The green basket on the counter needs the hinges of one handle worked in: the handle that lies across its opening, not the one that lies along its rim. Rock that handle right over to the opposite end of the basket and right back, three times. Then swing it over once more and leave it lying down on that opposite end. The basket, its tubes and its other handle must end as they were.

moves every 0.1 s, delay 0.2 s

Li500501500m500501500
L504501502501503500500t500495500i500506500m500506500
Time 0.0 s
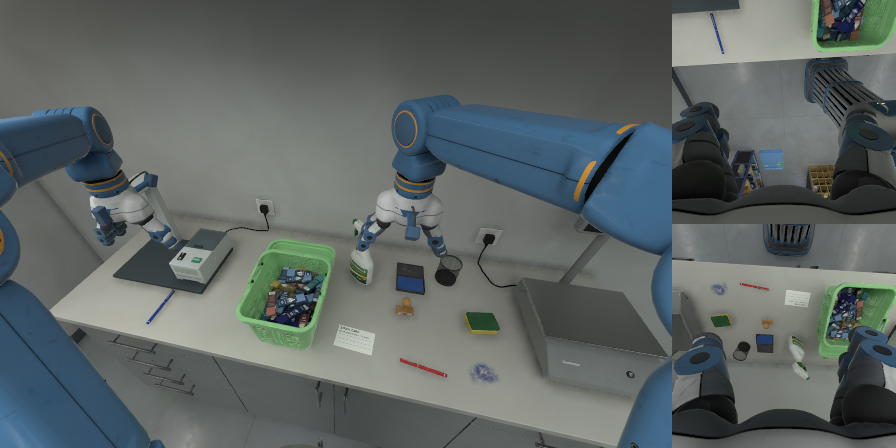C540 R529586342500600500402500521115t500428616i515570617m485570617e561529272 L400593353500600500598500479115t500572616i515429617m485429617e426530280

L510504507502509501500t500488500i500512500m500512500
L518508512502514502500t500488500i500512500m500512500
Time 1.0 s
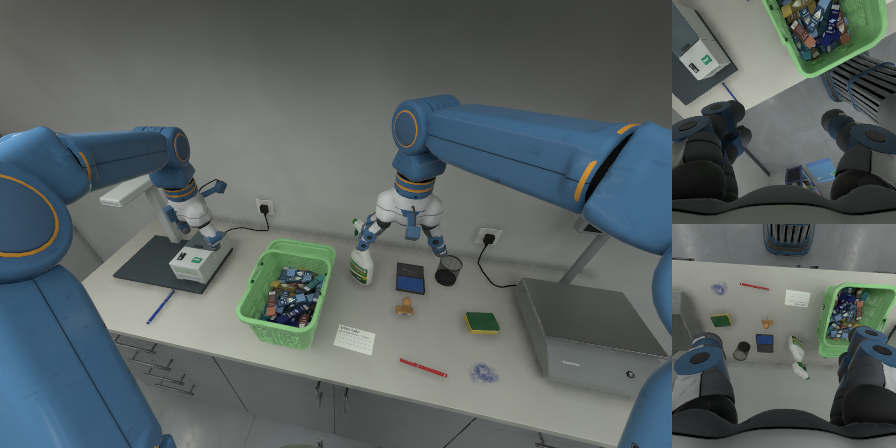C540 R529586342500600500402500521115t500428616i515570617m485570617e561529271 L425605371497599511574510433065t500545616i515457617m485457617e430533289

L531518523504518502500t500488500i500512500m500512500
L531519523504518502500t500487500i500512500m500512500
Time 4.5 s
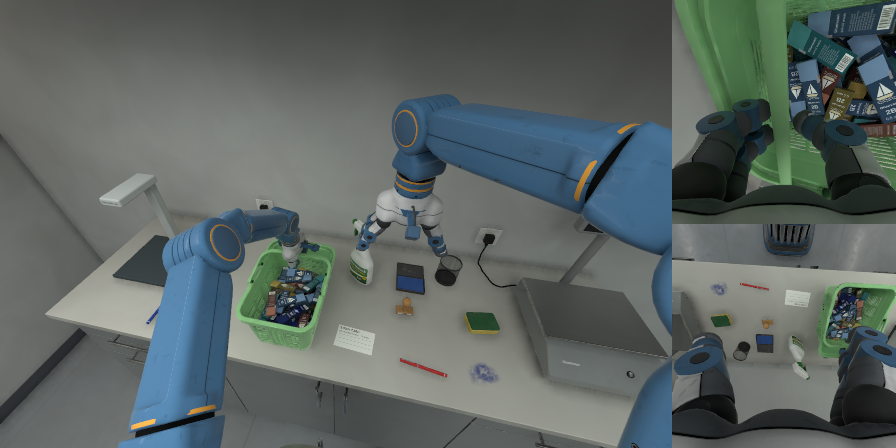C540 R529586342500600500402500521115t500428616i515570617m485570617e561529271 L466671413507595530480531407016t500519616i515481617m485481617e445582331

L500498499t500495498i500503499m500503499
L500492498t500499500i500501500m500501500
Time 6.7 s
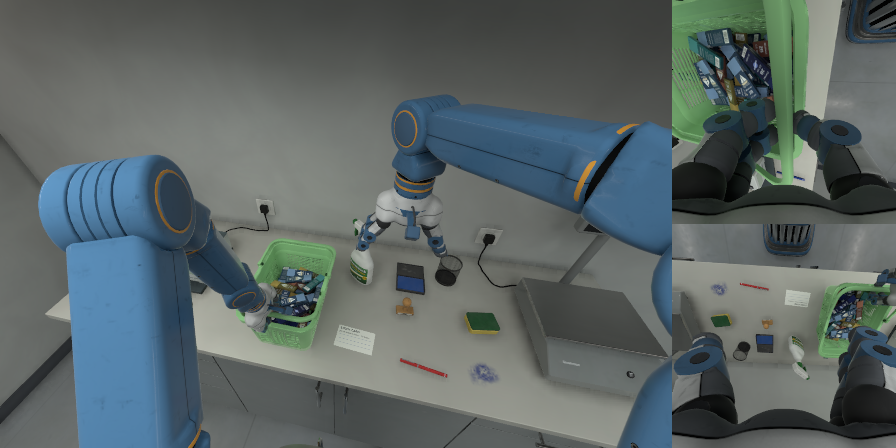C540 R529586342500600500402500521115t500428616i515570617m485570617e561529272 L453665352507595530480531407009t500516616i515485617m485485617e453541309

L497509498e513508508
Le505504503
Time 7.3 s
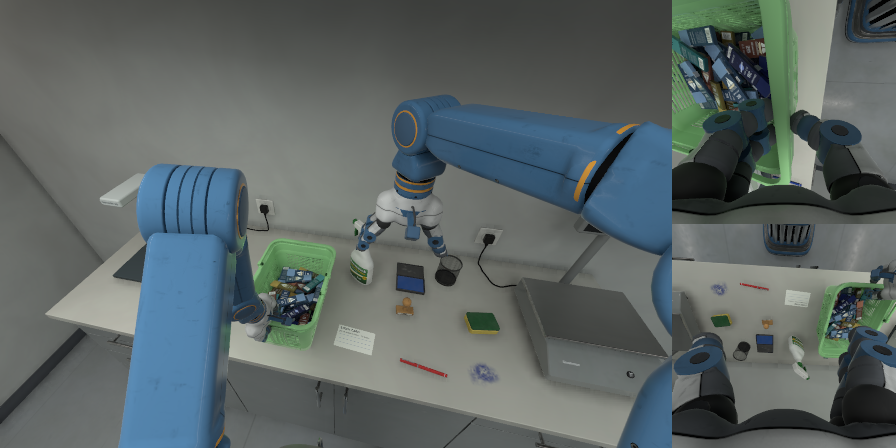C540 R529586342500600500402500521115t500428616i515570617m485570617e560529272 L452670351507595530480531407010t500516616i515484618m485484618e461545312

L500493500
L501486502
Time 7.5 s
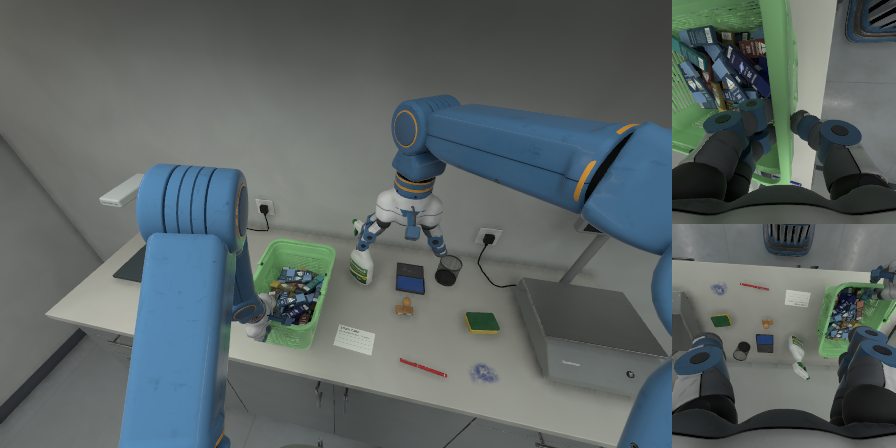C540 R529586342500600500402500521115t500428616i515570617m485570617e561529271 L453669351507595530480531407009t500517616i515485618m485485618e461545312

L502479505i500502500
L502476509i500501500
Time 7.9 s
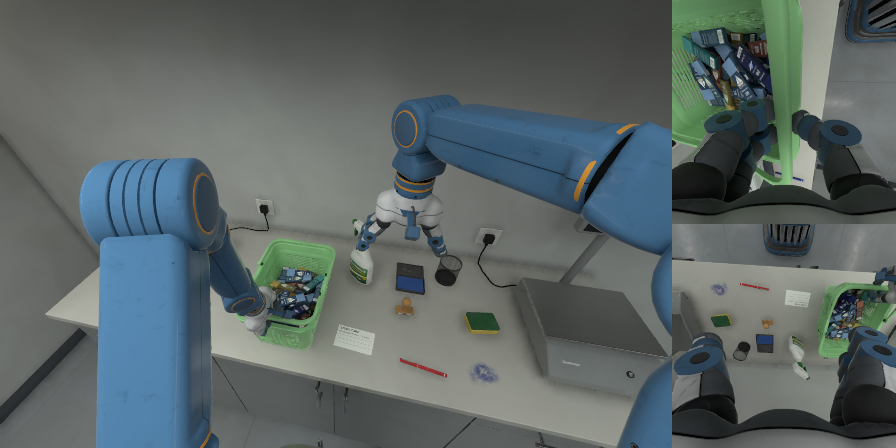C540 R529586342500600500402500521115t500428616i515570617m485570617e560529272 L453662353507595530480531407009t500517616i515486618m485485617e447539306

L502480514
L506479518500501500500
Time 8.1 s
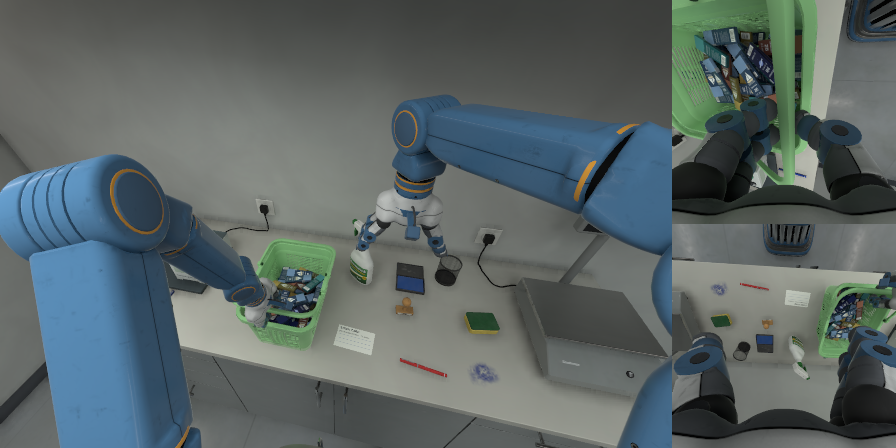C540 R529586342500600500402500521115t500428616i515570617m485570617e561529272 L454657356506595530481531407009t500517616i515486618m485485617e437539302

L509475530
L510474541
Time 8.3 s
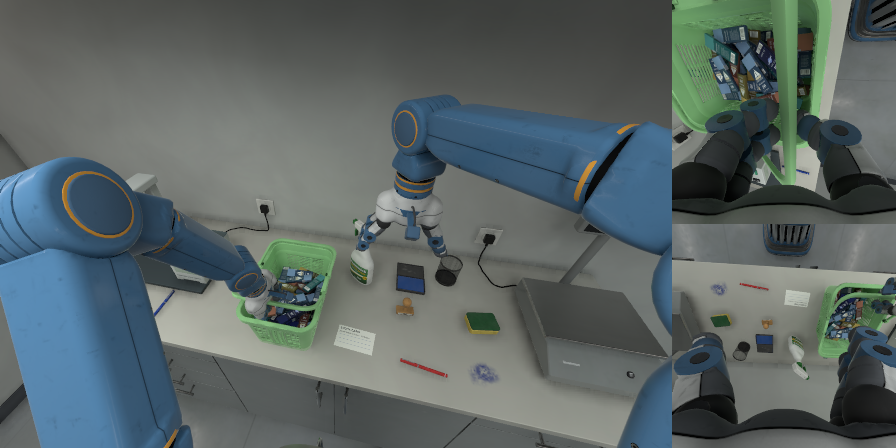C540 R529586342500600500402500521115t500428616i515570617m485570617e561529272 L454653360506595530480531407009t500517616i515486618m485485617e433539300

L510480547
L511489551
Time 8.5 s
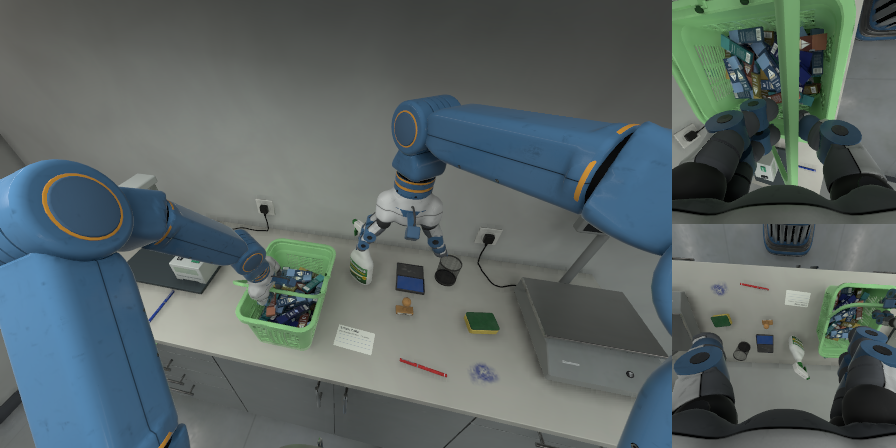C540 R529586342500600500402500521115t500428616i515570617m485570617e560529272 L456647369506595530480531407009t500517616i515486618m485485617e431541302

L512499553
L512508552
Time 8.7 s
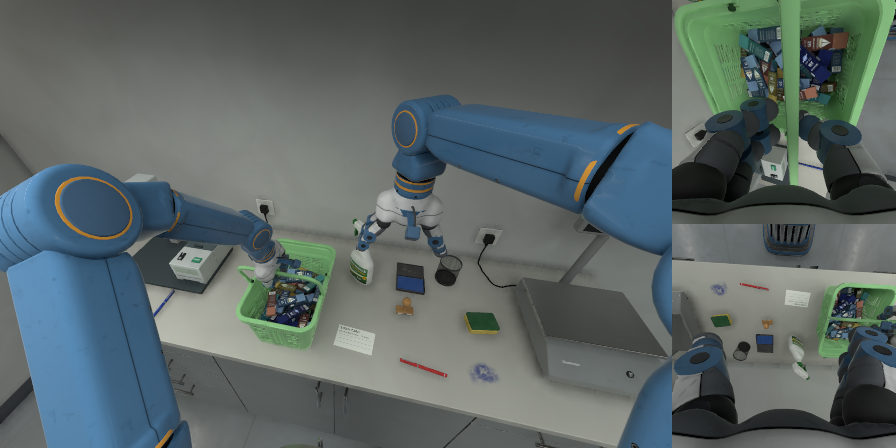C540 R529586342500600500402500521115t500428616i515570617m485570617e561529272 L459644380506595530480530407009t500517616i515486618m485485617e432545307

L511516550
L510523547
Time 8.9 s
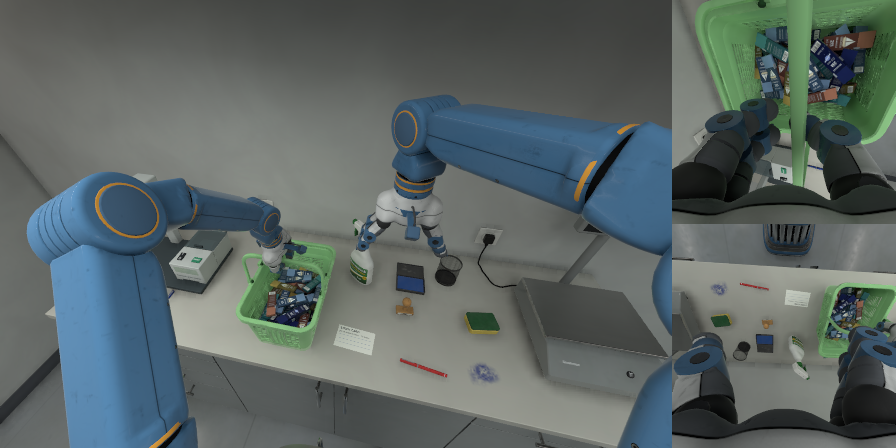C540 R529586342500600500402500521115t500428616i515570617m485570617e560529271 L462646394507595529480530407009t500517616i515486618m485485617e434553314

L509531543
L507537535
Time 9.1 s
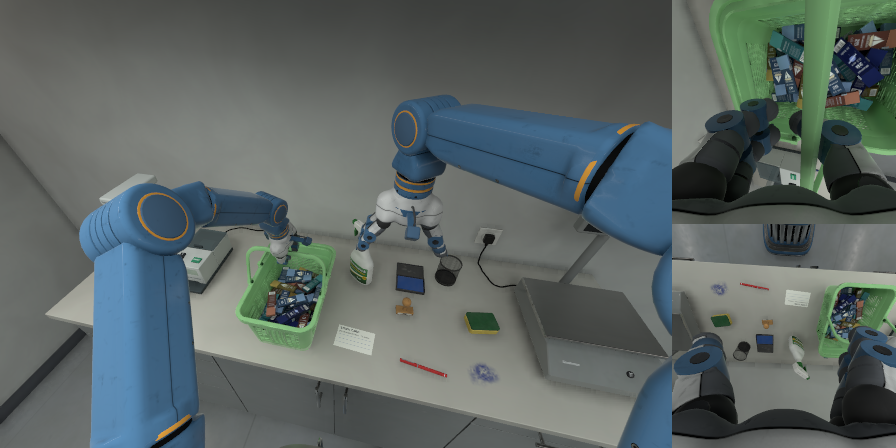C540 R529586342500600500402500521115t500428616i515570617m485570617e561529271 L464652404507595529480530407009t500517616i515486618m485485617e437562321

L505540523
L503537512
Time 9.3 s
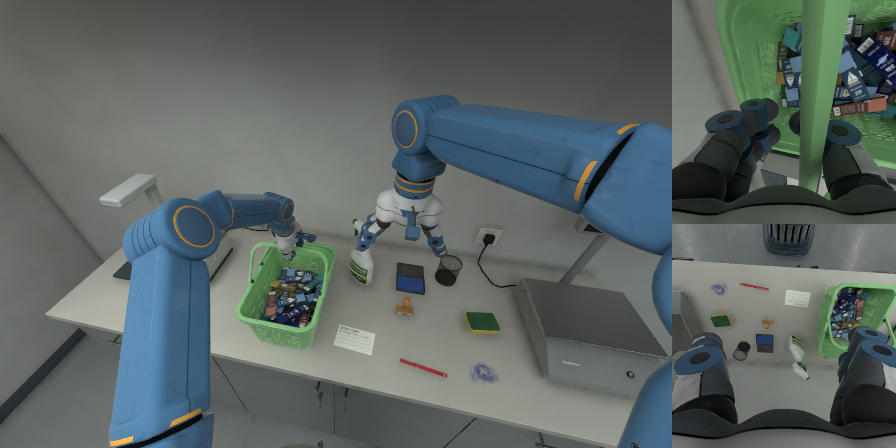C540 R529586342500600500402500521115t500428616i515570617m485570617e561529271 L465661411507595529480530407009t500517616i515486618m485485617e441573327

L501527504
L499513499
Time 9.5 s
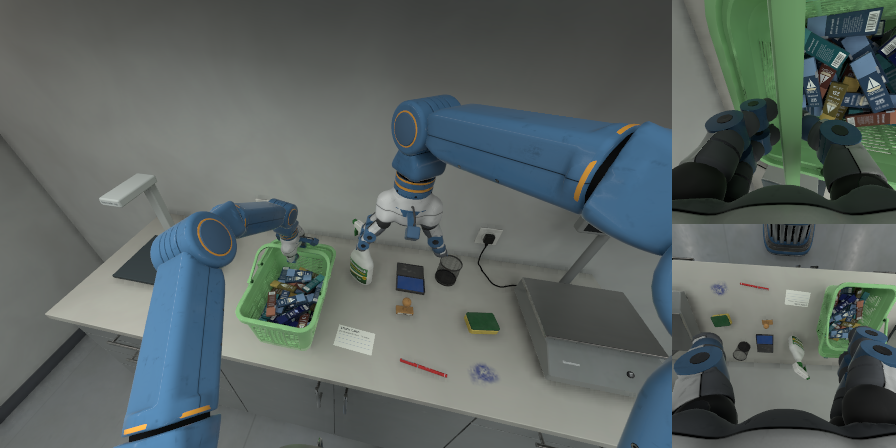C540 R529586342500600500402500521115t500428616i515570617m485570617e561529271 L466667413507595529480530407009t500517616i515486618m485485617e443580330

L499498498
L499483495
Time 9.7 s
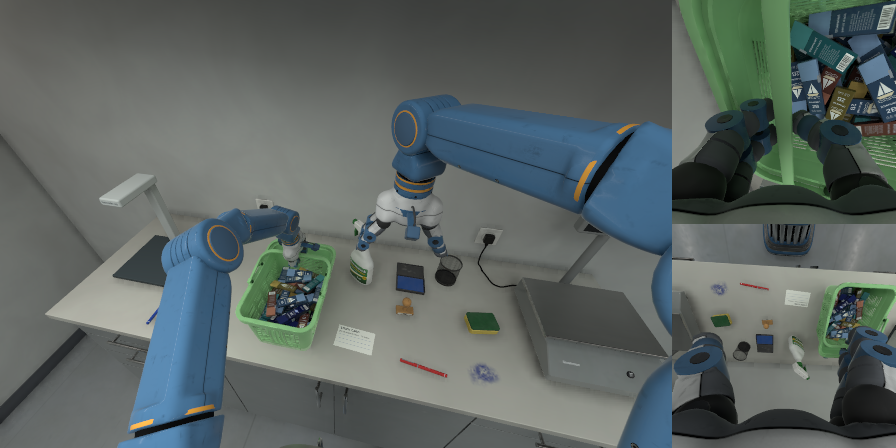C540 R529586342500600500402500521115t500428616i515570617m485570617e561529271 L466670413507595530480531407009t500517616i515486618m485485617e444582331

L498469490
L496461483
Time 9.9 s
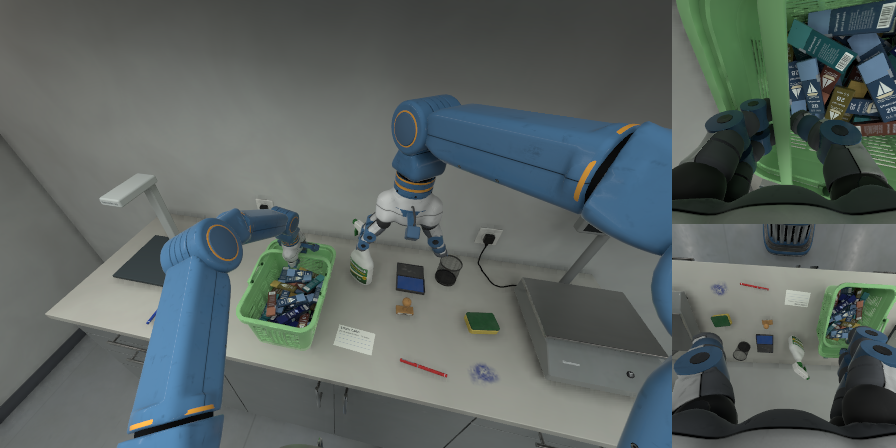C540 R529586342500600500402500521115t500428616i515570617m485570617e561529271 L466665412506595530480531407009t500517616i515485618m485485617e443579330

L494458473e484458479
L492460464
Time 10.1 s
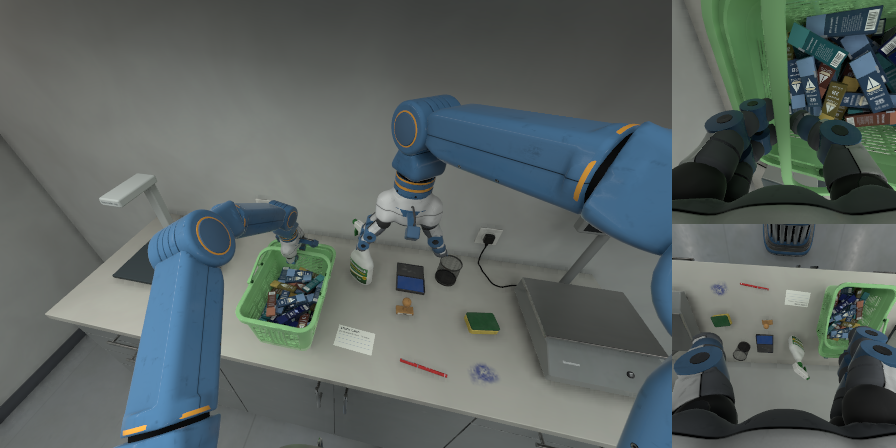C540 R529586342500600500402500521115t500428616i515570617m485570617e560529271 L465659409506595531480531407010t500517616i515485618m485485618e441571326

L491466458
L490476453
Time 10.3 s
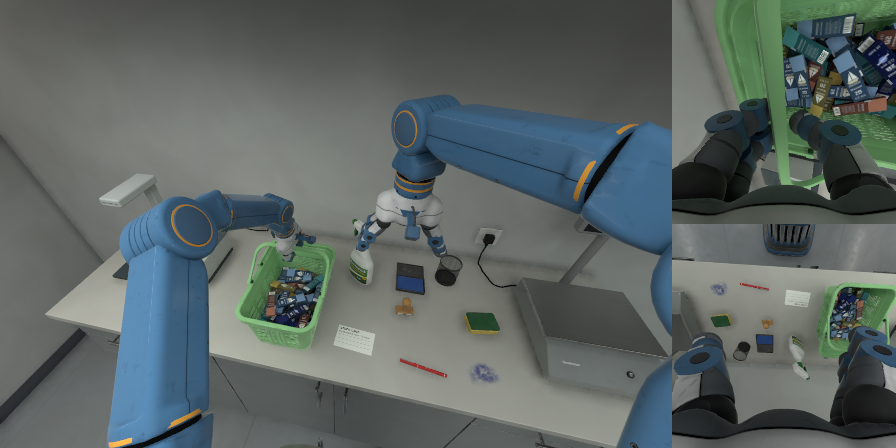C540 R529586342500600500402500521115t500428616i515570617m485570617e561529272 L463650402506595531480531407009t500517616i515485618m485485618e437561321

L489485449
L488494446
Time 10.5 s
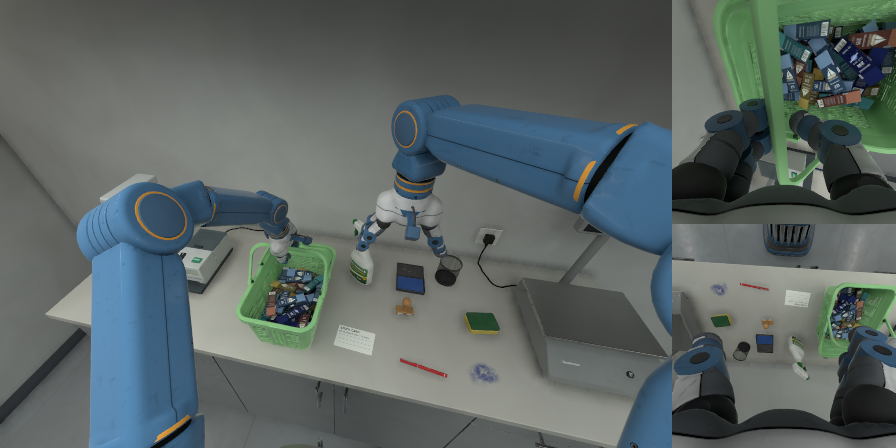C540 R529586342500600500402500521115t500428616i515570617m485570617e561529272 L461644392506595531480531407009t500517616i515485618m485485618e434552314

L488504446
L489513448
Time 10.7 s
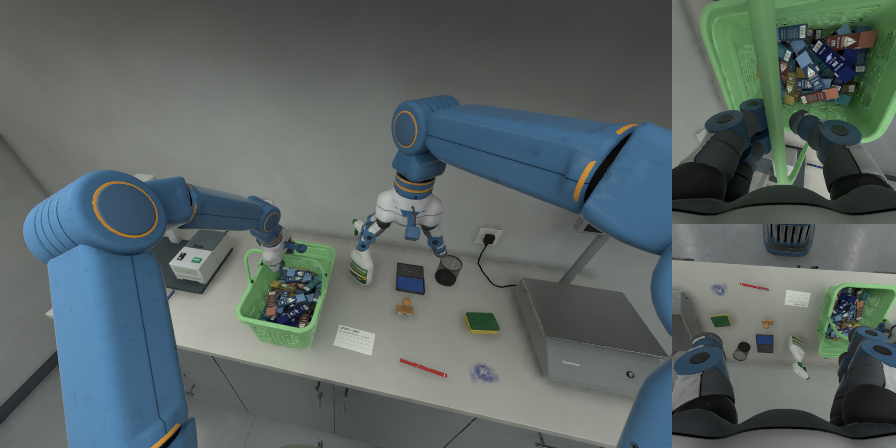C540 R529586342500600500402500521115t500428616i515570617m485570617e560529272 L459643380506595531480531407009t500517616i515485618m485485618e432544306

L490524453
L492528462
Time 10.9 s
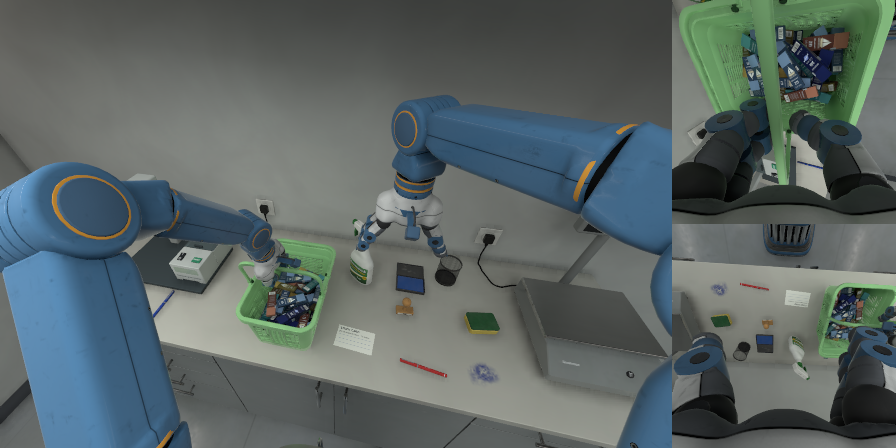C540 R529586342500600500402500521115t500428616i515570617m485570617e561529272 L456645369506595531480531407009t500517616i515485618m485485618e432540301

L495524475
L497519486e510502507
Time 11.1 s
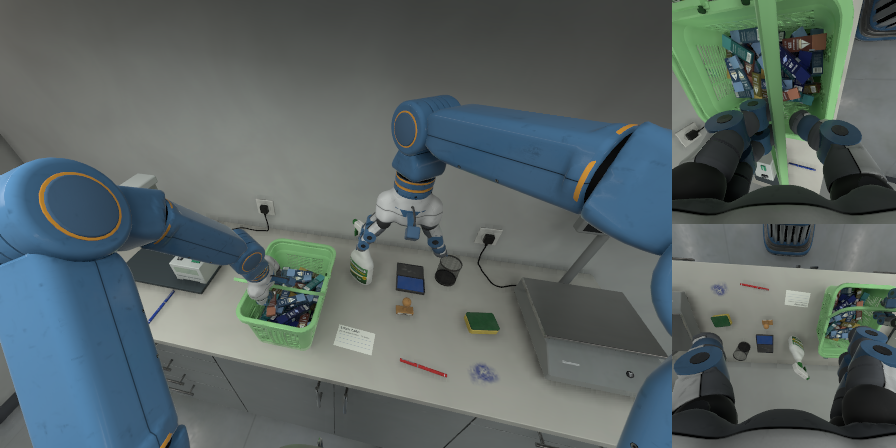C540 R529586342500600500402500521115t500428616i515570617m485570617e561529272 L454653358507595530480531407009t500517616i515485618m485485618e433538300

L498517489e514503509
L499518489e528502513
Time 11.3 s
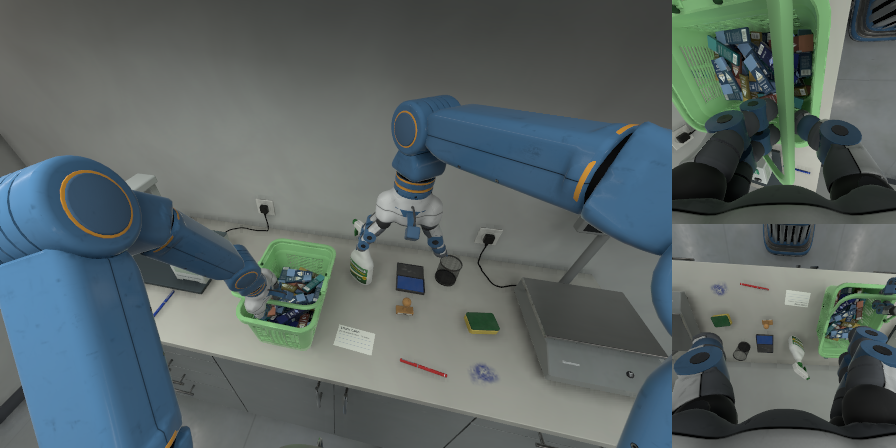C540 R529586342500600500402500521115t500428616i515570617m485570617e561529272 L454656356507595530480531407009t500517616i515485618m485485618e436539301

L499519489e548502517
L499521490e559508520
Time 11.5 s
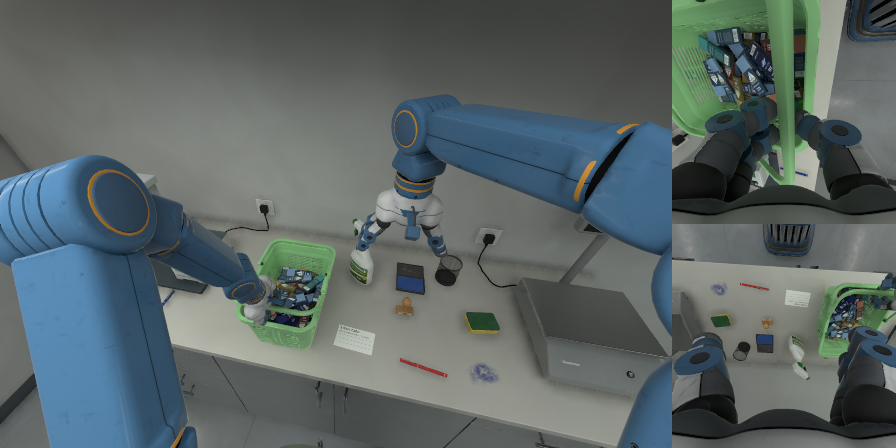C540 R529586342500600500402500521115t500428616i515570617m485570617e561529272 L454661353507595530480531407009t500517616i515485618m485485618e442539304

L498520493e550514519
L497517495e531514515
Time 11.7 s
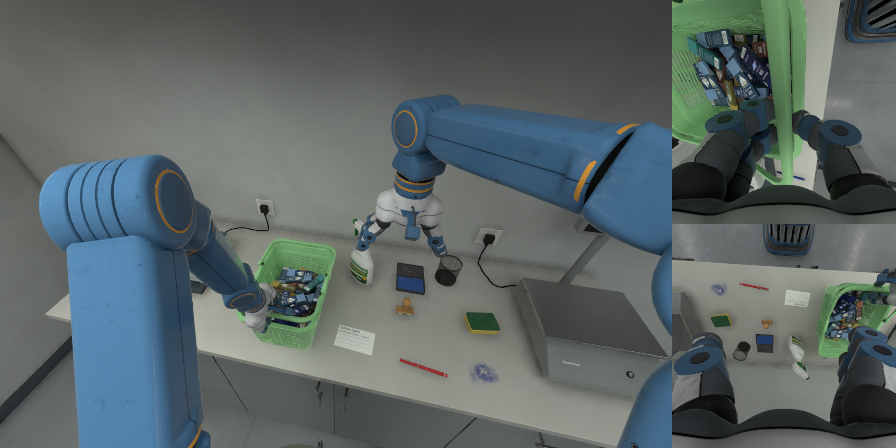C540 R529586342500600500402500521115t500428616i515570617m485570617e561529272 L453665352507595530480531407009t500517616i515485618m485485618e454541308

L497512497e516511510
Le507506504
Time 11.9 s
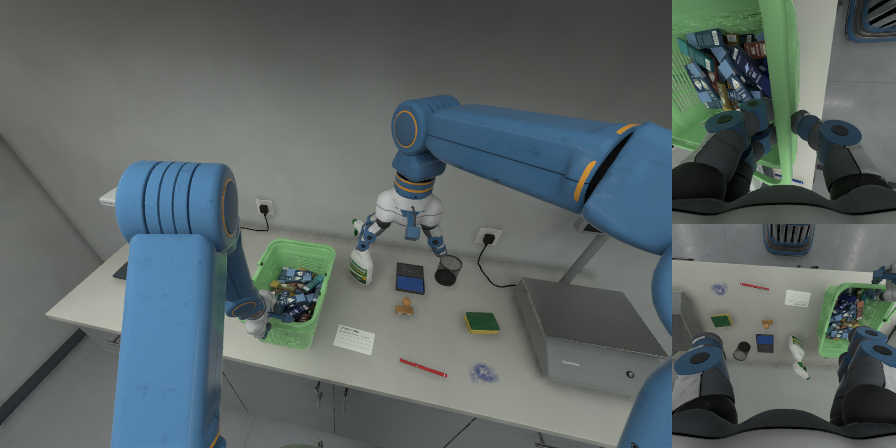C540 R529586342500600500402500521115t500428616i515570617m485570617e560529271 L453669351507595530480531407009t500517616i515485618m485485618e461544311

L499500499i499500499
L500494500
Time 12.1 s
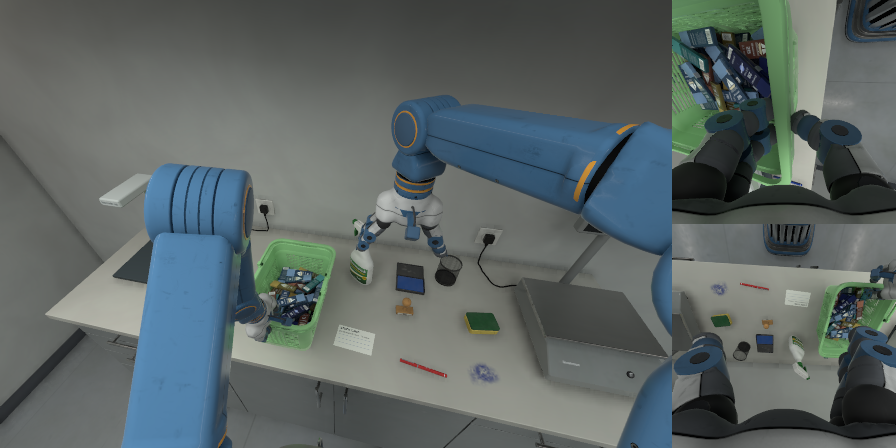C540 R529586342500600500402500521115t500428616i515570617m485570617e561529271 L453670350507595530480531407009t500517616i516485618m485485618e463545313

L500488501
L501481504
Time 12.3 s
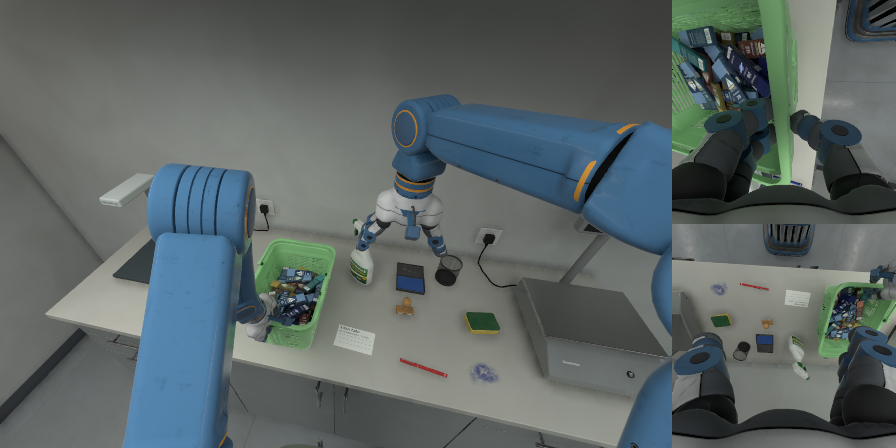C540 R529586342500600500402500521115t500428616i515570617m485570617e560529271 L453669351506595530480531407010t500517616i515485618m485485618e462544312

L502477507
L501478511
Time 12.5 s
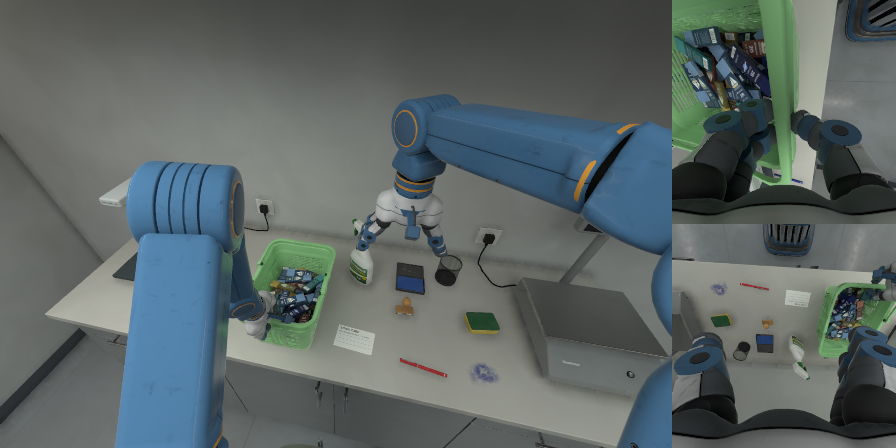C540 R529586342500600500402500521115t500428616i515570617m485570617e560529271 L453664352507595530480531407009t500517616i515485617m485485618e457541309

L501481512e450497485
L501483512e472499489
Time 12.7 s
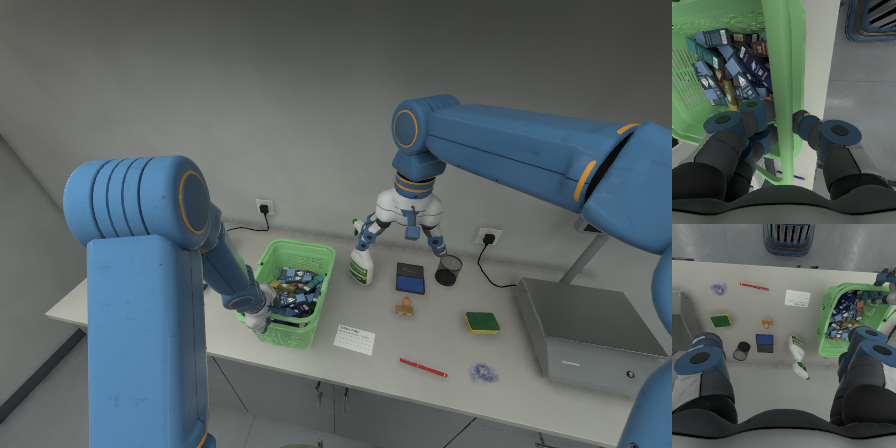C540 R529586342500600500402500521115t500428616i515570617m485570617e560529272 L453661354506595530480531407009t500517616i515485617m485485618e444539305

L505485511e482500492
L505484513
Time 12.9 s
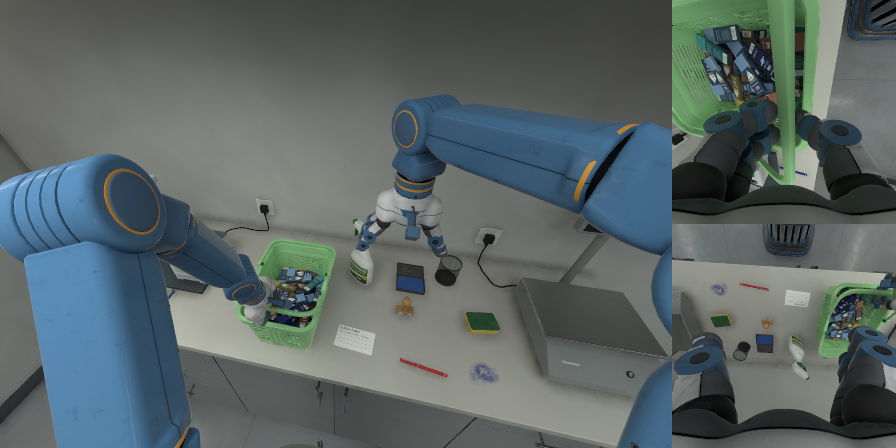C540 R529586342500600500402500521115t500428616i515570617m485570617e561529272 L454656357506595530480531407009t500517616i515485617m485485618e438539302

L506478524
L507473537t500499499
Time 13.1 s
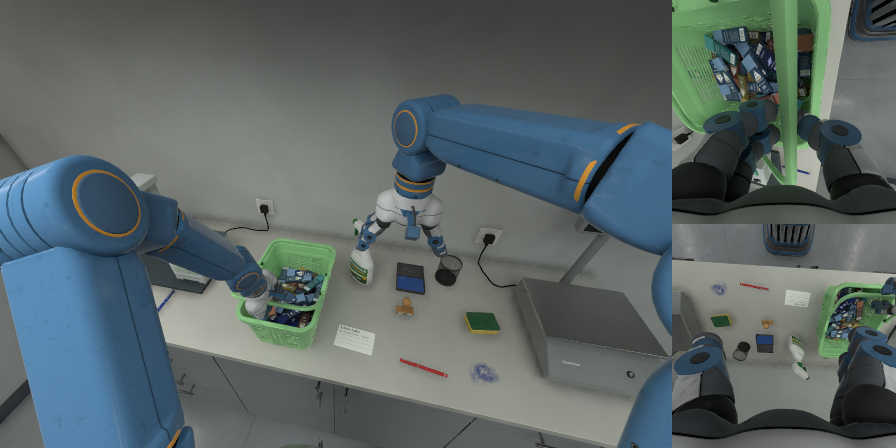C540 R529586342500600500402500521115t500428616i515570617m485570617e560529272 L454652360506595530480531407009t500517616i515485617m485485618e434539301

L510477546
L512486551
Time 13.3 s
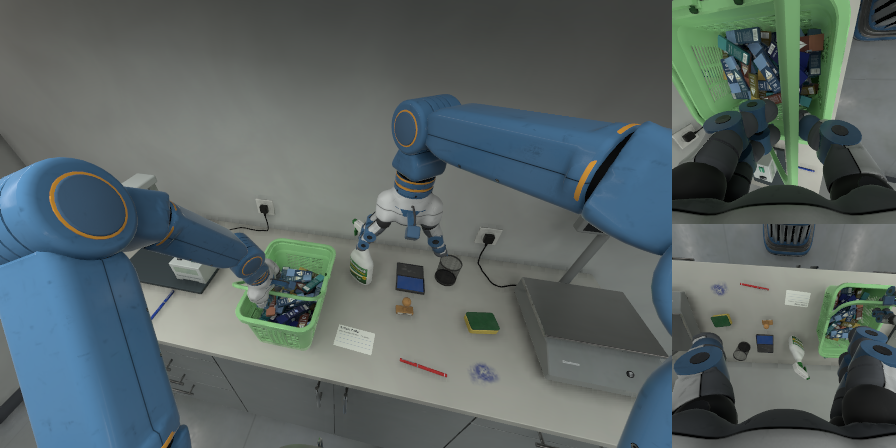C540 R529586342500600500402500521115t500428616i515570617m485570617e561529272 L456647367506595530480531407009t500517616i515485617m485485617e432540301

L512497552
L511506552
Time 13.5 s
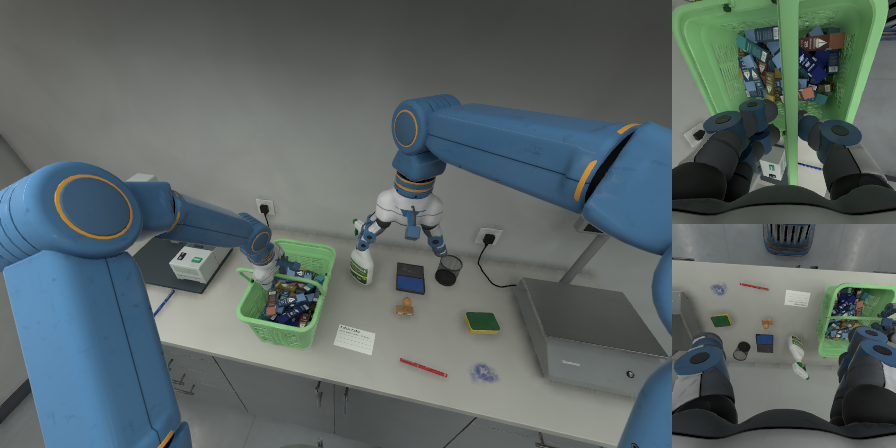C540 R529586342500600500402500521115t500428616i515570617m485570617e561529272 L459644381507595530480530407008t500516615i515485617m485485617e433544306

L511514551t500501501
L510520549
